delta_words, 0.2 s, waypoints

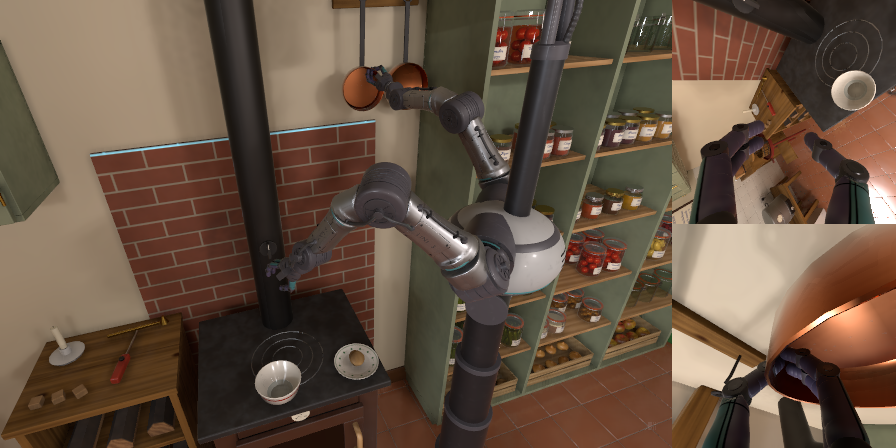R 107 152 1289, -47 -38 80, -67 74 -4, 0, tips 0 -5 96, 8 3 96, -8 6 96. L -162 537 720, -56 70 44, 56 71 -43, 32, tips 0 22 96, 8 -21 97, -8 -21 97. Camera 1838, -2 48 88, 100 4 0

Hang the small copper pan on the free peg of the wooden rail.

R up 20 tipaway 0t500524482i500489495m500476483 L up 18 open 1t500499500i500500500m500500500
